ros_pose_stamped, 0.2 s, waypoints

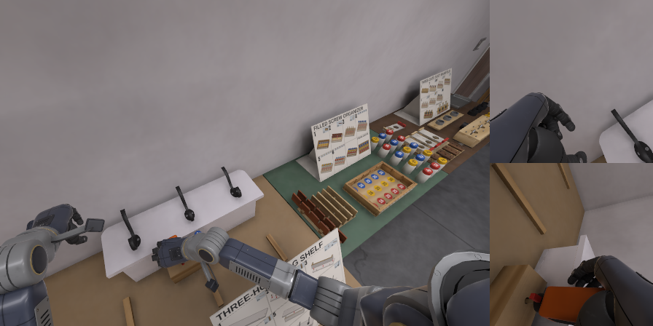R 424 154 1014, 55 12 -83, -18 98 3, 63, tips 15 8 124, 21 85 125, 4 86 125, -13 86 122, -28 88 109. L 438 341 1216, 24 9 -97, -91 -33 -25, 18, tips 15 -23 125, 15 -70 125, 6 -43 74, -10 -40 66, -21 -40 59. Base. Camera 112 -15 1707, 69 -14 -71, -20 -98 0
right_pose: {position: {x: 0.4235, y: 0.1536, z: 1.0139}, orientation: {x: -0.084, y: 0.953, z: 0.040, w: 0.290}}
right_gripper: {position: 0.0625}
right_thumb: {thumb_x: 0.0147, thumb_y: 0.0077, thumb_z: 0.1244}
right_index: {index_x: 0.0215, index_y: 0.0848, index_z: 0.1251}
right_middle: {middle_x: 0.0040, middle_y: 0.0857, middle_z: 0.1253}
right_ring: {ring_x: -0.0127, ring_y: 0.0858, ring_z: 0.1218}
right_little: {little_x: -0.0276, little_y: 0.0878, little_z: 0.1093}
left_pose: {position: {x: 0.4376, y: 0.3407, z: 1.2156}, orientation: {x: -0.813, y: 0.568, z: -0.071, w: 0.107}}
left_gripper: {position: 0.0185}
left_thumb: {thumb_x: 0.0152, thumb_y: -0.0231, thumb_z: 0.1246}
left_index: {index_x: 0.0153, index_y: -0.0701, index_z: 0.1253}
left_middle: {middle_x: 0.0061, middle_y: -0.0430, middle_z: 0.0736}
left_ring: {ring_x: -0.0102, ring_y: -0.0399, ring_z: 0.0656}
left_little: {little_x: -0.0213, little_y: -0.0395, little_z: 0.0593}
base: {forward: 0.0000, left: 0.0000, turn_left: 0.000}

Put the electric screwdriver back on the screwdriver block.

right_pose: {position: {x: 0.4236, y: 0.1537, z: 1.0138}, orientation: {x: -0.084, y: 0.953, z: 0.039, w: 0.289}}
right_gripper: {position: 0.0624}
right_thumb: {thumb_x: 0.0149, thumb_y: 0.0076, thumb_z: 0.1244}
right_index: {index_x: 0.0215, index_y: 0.0844, index_z: 0.1250}
right_middle: {middle_x: 0.0040, middle_y: 0.0859, middle_z: 0.1253}
right_ring: {ring_x: -0.0126, ring_y: 0.0860, ring_z: 0.1218}
right_little: {little_x: -0.0277, little_y: 0.0877, little_z: 0.1094}
left_pose: {position: {x: 0.4378, y: 0.3408, z: 1.2156}, orientation: {x: -0.813, y: 0.568, z: -0.070, w: 0.107}}
left_gripper: {position: 0.0187}
left_thumb: {thumb_x: 0.0154, thumb_y: -0.0227, thumb_z: 0.1241}
left_index: {index_x: 0.0149, index_y: -0.0698, index_z: 0.1255}
left_middle: {middle_x: 0.0061, middle_y: -0.0432, middle_z: 0.0739}
left_ring: {ring_x: -0.0102, ring_y: -0.0398, ring_z: 0.0656}
left_little: {little_x: -0.0209, little_y: -0.0396, little_z: 0.0593}
base: {forward: 0.0000, left: 0.0002, turn_left: 0.000}
